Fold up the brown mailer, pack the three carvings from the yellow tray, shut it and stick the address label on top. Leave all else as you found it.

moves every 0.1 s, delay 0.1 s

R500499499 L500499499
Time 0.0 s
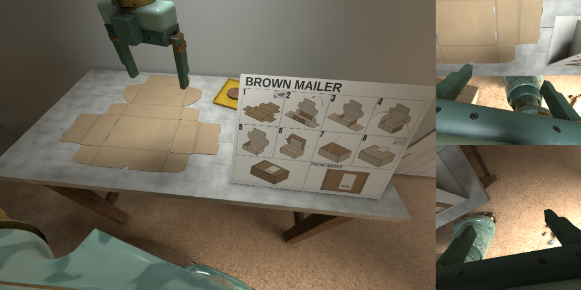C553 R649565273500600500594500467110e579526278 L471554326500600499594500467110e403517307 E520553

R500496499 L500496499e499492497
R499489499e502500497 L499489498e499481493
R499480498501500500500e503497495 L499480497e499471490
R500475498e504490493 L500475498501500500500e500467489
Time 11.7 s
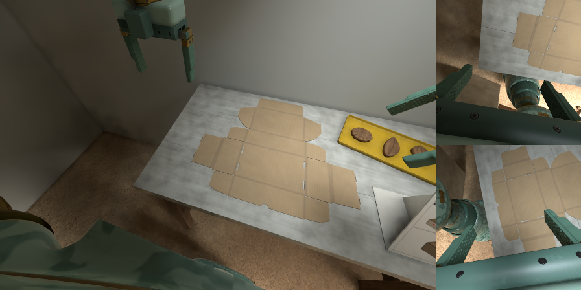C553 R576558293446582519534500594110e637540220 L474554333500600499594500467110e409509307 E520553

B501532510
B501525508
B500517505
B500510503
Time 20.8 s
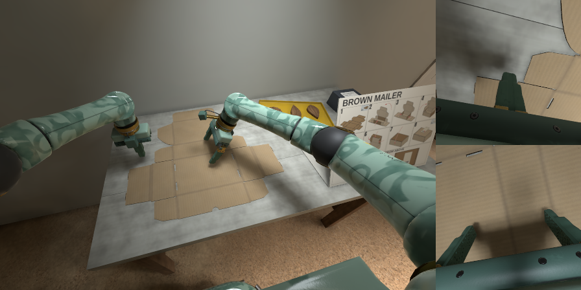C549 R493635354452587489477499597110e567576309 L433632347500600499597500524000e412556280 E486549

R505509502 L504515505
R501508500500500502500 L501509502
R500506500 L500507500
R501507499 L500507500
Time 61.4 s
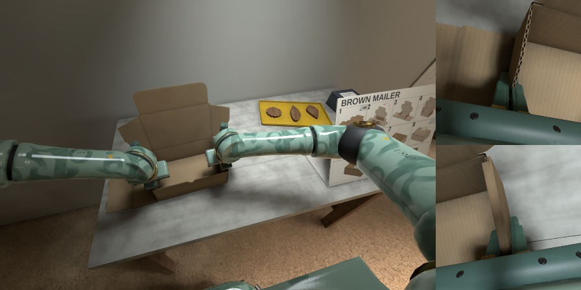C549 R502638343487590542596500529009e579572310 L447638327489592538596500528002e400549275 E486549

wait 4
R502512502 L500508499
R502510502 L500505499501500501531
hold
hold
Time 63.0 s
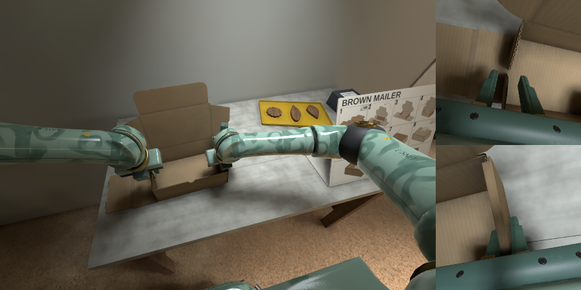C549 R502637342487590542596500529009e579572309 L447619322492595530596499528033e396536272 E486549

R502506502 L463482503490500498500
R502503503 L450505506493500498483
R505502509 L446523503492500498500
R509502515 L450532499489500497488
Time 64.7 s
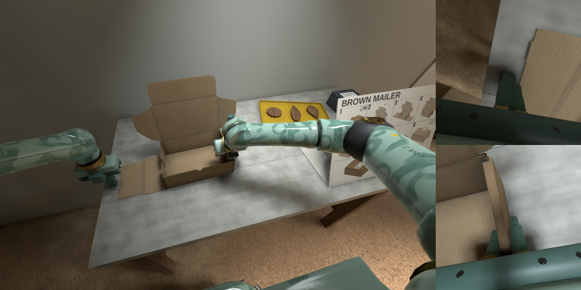C549 R508638354487590542596500528009e582569310 L411640321500600502596500528000e386549262 E486549

L507503506
R502512501 L510502507
L511502506
L507502504
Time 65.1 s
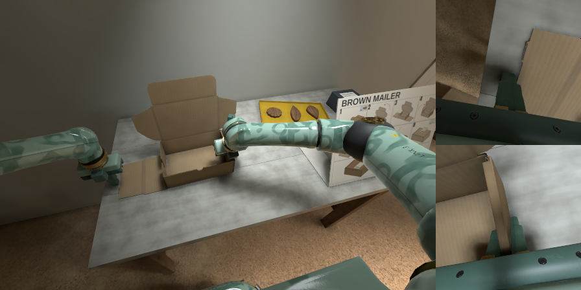C549 R508638354488590542596500528009e582569310 L412640323499600501596500528000e387550264 E486549

L505501503
L505496503
L506490503
L508482504
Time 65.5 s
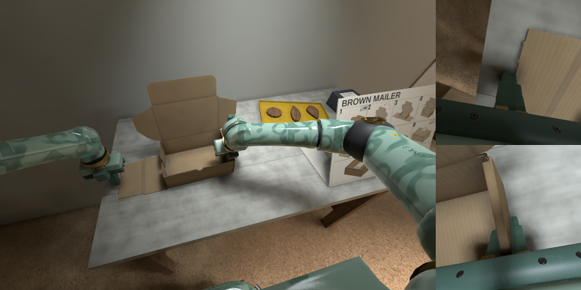C549 R508638354488590542596500528009e582569310 L413639323499600501596501528000e388549264 E486549

L511478504
L514478505e501485503
L516480506
L518482506
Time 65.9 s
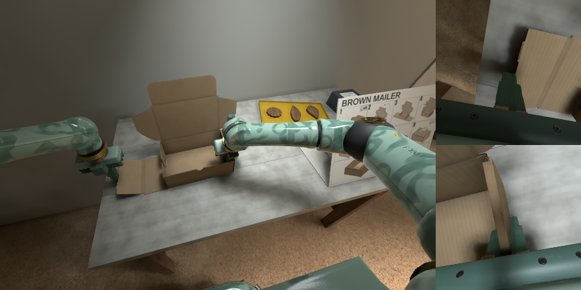C549 R508638354488590542596500528009e582569310 L415631324499600501596501528000e388544265 E486549

L517486506
L503497502501500496500
L486510497503500494500
L479519495504500492500
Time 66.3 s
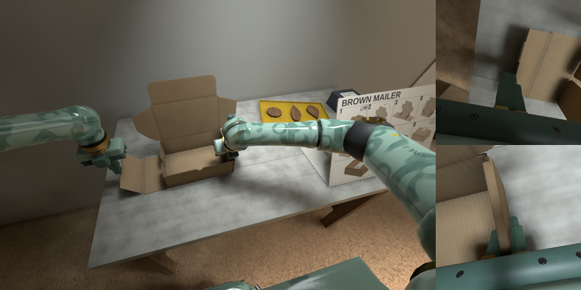C549 R508638354487590542596500528009e581569310 L419625325500600502596499528000e388541265 E486549

L483523495503500492500
L491527498502500493500
L499526501502500494500
L504517502503500496500
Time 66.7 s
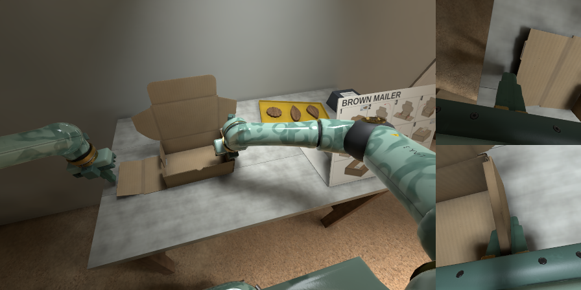C549 R508638354488590542596500528009e582569310 L412635322512599506595487528000e382548258 E486549

L507505503503500497500
L505500502502500498500
hold
hold
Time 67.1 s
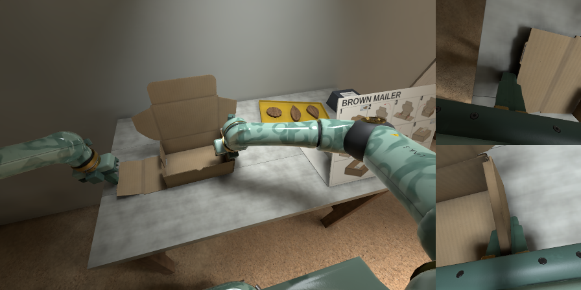C549 R508638354488590542596500528009e582569310 L414639323517598510594481527000e382552257 E486549

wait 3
L501501502
hold
L501501502
hold
R501512501501500500500
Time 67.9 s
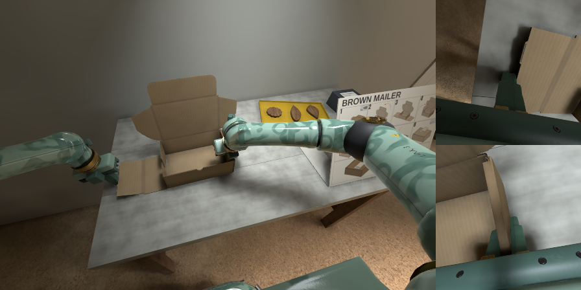C549 R508638354488590542596500528009e582569310 L414639323517598510594481527000e382552257 E486549

L501499502500500499500
L503492502502501496500
L506485503504501494500
L508481503504501493500
L510480504504500493500
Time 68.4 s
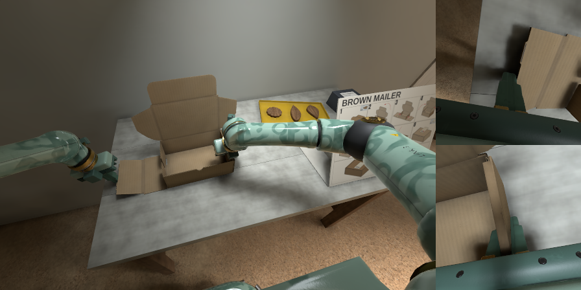C549 R508638354488590542596500528009e582569310 L415635324522597513594476526000e380551255 E486549

L512478505505500493500
L514476506506501493500e494491492
L519472507506501493500
L524470509506501495510
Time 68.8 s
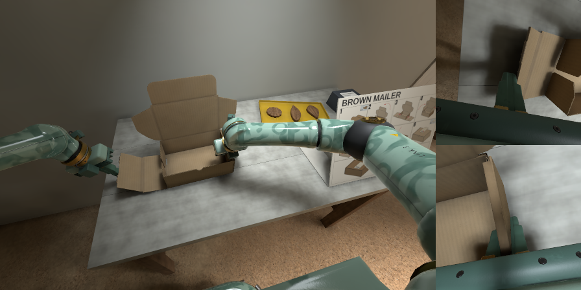C549 R508638354488590542596500528009e582569310 L420625325532593520591464522000e377548251 E486549

L527471510505501498507
L529473510504500500519
L532478511504500501500
L535484512503500501540
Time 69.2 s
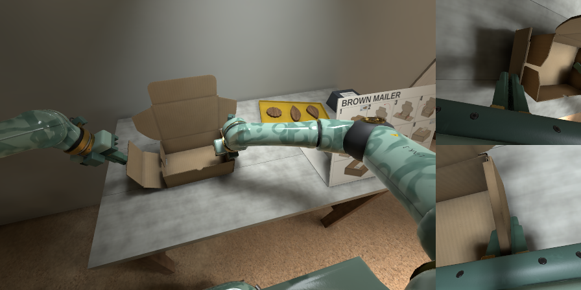C549 R508638354488590542596500528009e582569310 L431612328535590527589459519006e378543252 E486549

L535495512501500500538
L533505512500500500540e517499521
L531516510501500500529e518504521
L529523509502500501500e518509519
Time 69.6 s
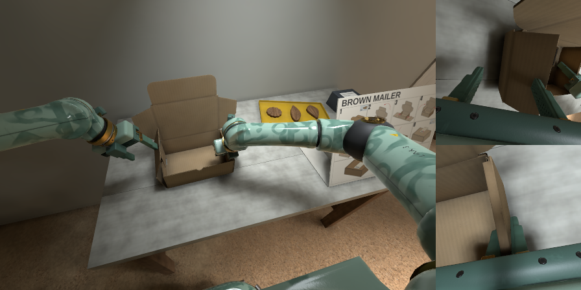C549 R508638354488590542596500528009e582569310 L446609333534589530590460518086e384541261 E486549

L526528509502500503494e521511520
L523530508502499507481
L515529505502498510500
L506528503501497513479
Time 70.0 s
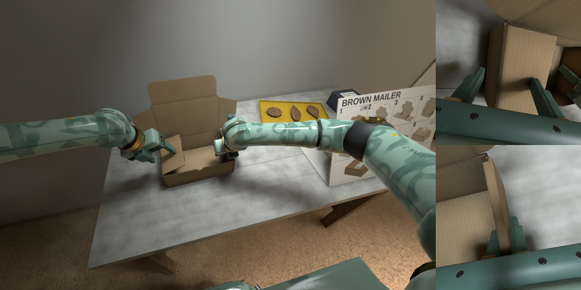C549 R508638354488590542596500528009e582569310 L458620336530590533591464517073e394545270 E486549

L497525502500496516500
L493523501498495518490
L487520503498494519479
L486516505499494516466
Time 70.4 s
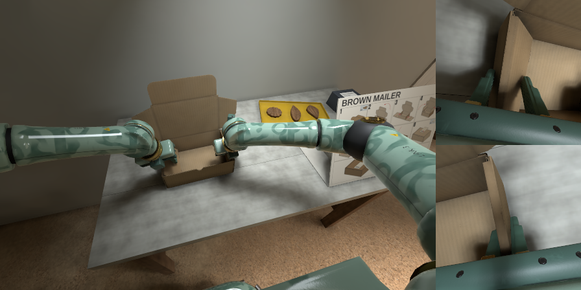C549 R508638354488590542596500528009e582569310 L458630337507594534596485523042e404546277 E486549

L490509504499497510500
L491506503499499505500
hold
hold
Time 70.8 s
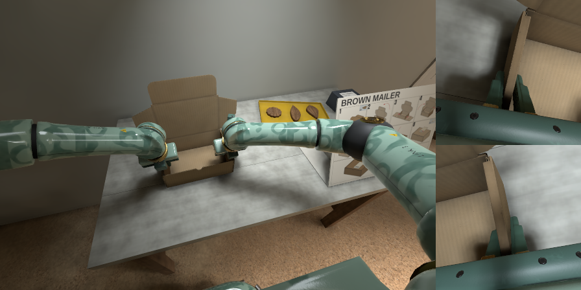C549 R508638354489590542596500527009e581569310 L454633337492594533596499528009e408546280 E486549

hold
L498505503501499501500
L498508504503499501500
L498512505506499502500
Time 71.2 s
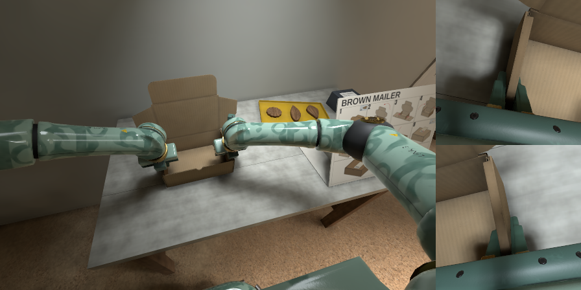C549 R508638354488590542596500527009e581569310 L454633337491594533596500528010e409546280 E486549

L498515505506499502500
L498517504505499501500
L499516502503499501500
L499517501
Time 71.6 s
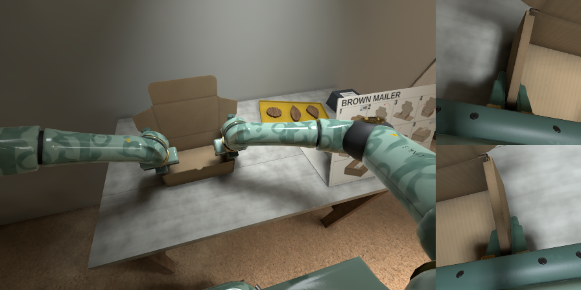C549 R508638354489590542596500527009e581569310 L453636339489590542596499527010e409549280 E486549

L499516500
L499515500499499500495
L499515500500499500495
L499514501501499501495
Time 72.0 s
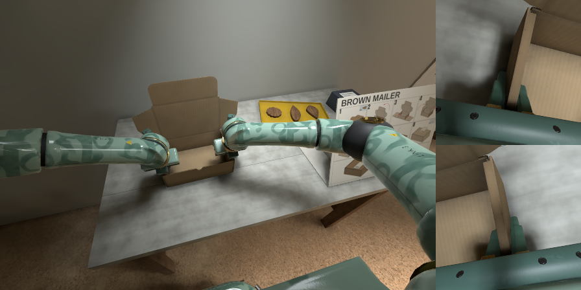C549 R508638354489590542596500527009e581569310 L453637339489590541596500528010e409549281 E486549

hold
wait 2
R500505503 L498507505e503501501
R499499505501499501522 L497500508501499501522e503497502
R499498506 L497498509e502498501
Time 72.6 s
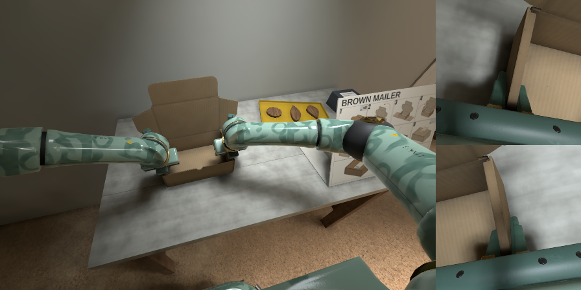C549 R508637354488590542596500527012e581569310 L453636339489590541596500527009e410549280 E486549

Le501499500
R500500500501500500500 L499500500
R500498499 L499498499
R501485496 L501485496
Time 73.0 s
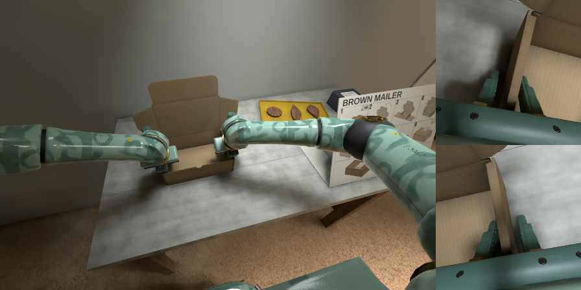C549 R508637355488590542596500528031e581569309 L453636340488590542596500528031e410548280 E486549

R502470492499500500500 L502469492499500499500
R504459487495500499500 L504458488495500498500
R506454485490501498500 L503454485490501497500
R513455481487502496500 L497456478488501497500e487465490
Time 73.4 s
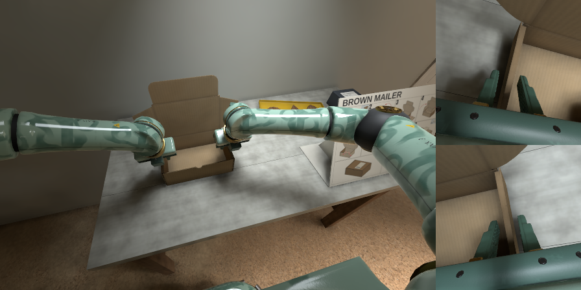C549 R509623351489592538596500528031e584563311 L454622336489592538596500528031e407540279 E486549

R520459475485502496504 L488462469487500496504e480468484
R532469466487501496500 L475476459491498497500
R542480459489500497504 L464490453495496498503
R547485456490500497500 L459496450497495499500
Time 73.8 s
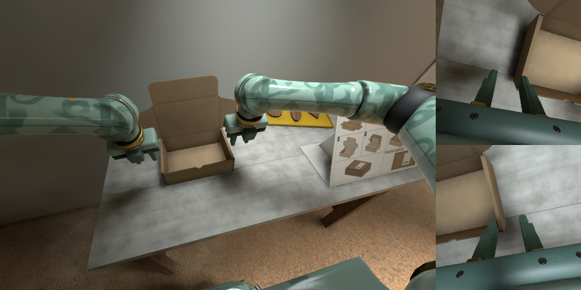C549 R521608339495598521597500526039e592551310 L446608322493597524596499529038e398527271 E486549

R548486456490500497503 L457497449497495500503
R548487456490500497500 L457498449497495499500
R546487457490500497500 L458498449497495499503
R539489463491500498500 L458498448497495500500e467512439
